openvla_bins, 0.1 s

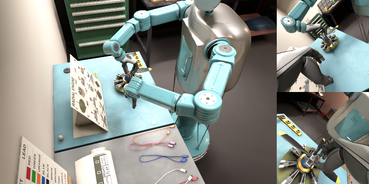R -53 -125 1254, -5 69 73, 95 -19 24, 22, tips 15 28 124, 21 65 125, 5 65 125. L -37 44 1050, -1 69 72, 36 68 -64, 63, tips 15 -8 125, 22 -86 126, 4 -85 125. Base. Camera 962, 2 -69 -72

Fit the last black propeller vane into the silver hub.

128 125 125 128 128 128 59 128 127 128 128 128 128 128 128 128 128 128 128 128 128 128 167 128 128 128 128 128 128 128 128 128 128 128 128
